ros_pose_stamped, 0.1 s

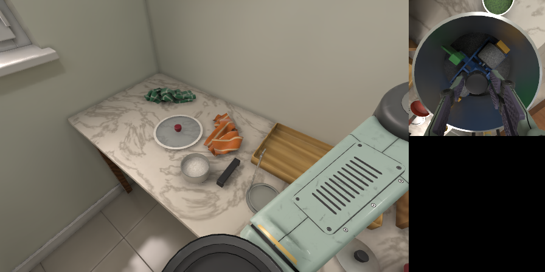R 281 -519 995, 1 -1 -100, -96 -30 0, 49. Base. Camera 234 19 1350, 67 17 -73, 24 -97 0
pose: {position: {x: 0.2811, y: -0.5186, z: 0.9949}, orientation: {x: 0.805, y: -0.594, z: 0.005, w: 0.001}}
gripper: {position: 0.0490}
base: {forward: 0.0000, left: 0.0000, turn_left: 0.000}

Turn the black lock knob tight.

pose: {position: {x: 0.2811, y: -0.5186, z: 0.9949}, orientation: {x: 0.931, y: -0.365, z: 0.005, w: -0.001}}
base: {forward: -0.0001, left: -0.0001, turn_left: 0.000}
